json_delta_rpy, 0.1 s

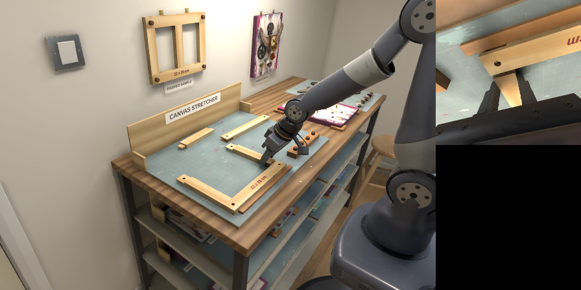R 461 7 30, 40 0 -92, -1 100 0, 33. Base. Camera 80 702 535, 56 -66 -50, -76 -65 1

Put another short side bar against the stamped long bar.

{"arm": {"position": {"x": -2.2, "y": 0.0, "z": 0.0}, "grip": 0.22}}
